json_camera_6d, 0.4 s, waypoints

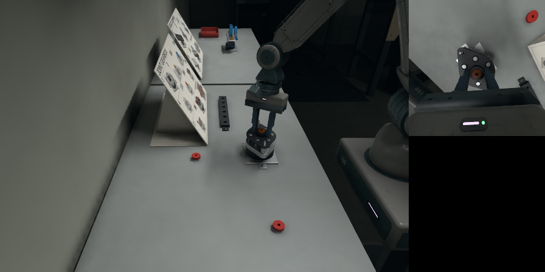R 173 -19 888, -4 88 47, -86 -27 44, 35. Camera 563, -1 -84 -55
{"arm": {"position": [0.173, -0.019, 0.888], "rotation": [-0.515, 0.381, -0.768, -0.856, -0.275, 0.438], "gripper": 0.035}}

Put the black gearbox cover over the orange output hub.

{"arm": {"position": [0.173, -0.020, 0.887], "rotation": [-0.516, 0.381, -0.768, -0.856, -0.275, 0.439], "gripper": 0.045}}
